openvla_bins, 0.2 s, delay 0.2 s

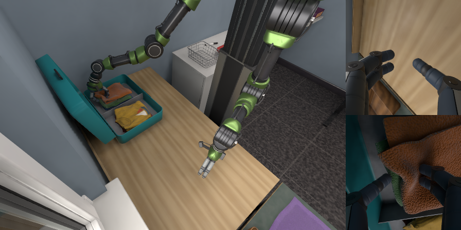R -481 -115 1204, 3 60 80, 76 -54 37, 44, tips 0 -28 146, 12 33 147, -12 33 147. L 144 266 840, -41 86 31, 39 -14 91, 29, tips 0 24 146, 12 -23 147, -12 -23 147. Base. Camera 942, 3 -64 -77

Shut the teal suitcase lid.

132 120 117 124 122 128 78 128 128 128 128 127 128 128 126 128 128 128 128 128 128 128 60 128 128 128 128 128 128 128 128 128 128 128 128
